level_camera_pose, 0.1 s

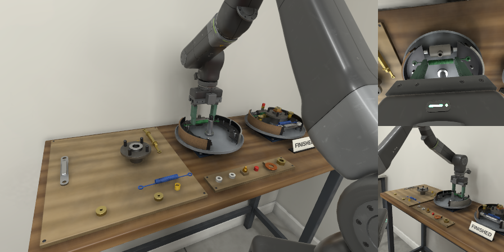R 81 328 744, 0 100 0, 90 0 44, 69. Base. Camera 386, 4 43 90, 100 -9 0
R520582436500600500590500544069 B500500500

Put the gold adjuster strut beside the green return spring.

R520581436500600500590500545078
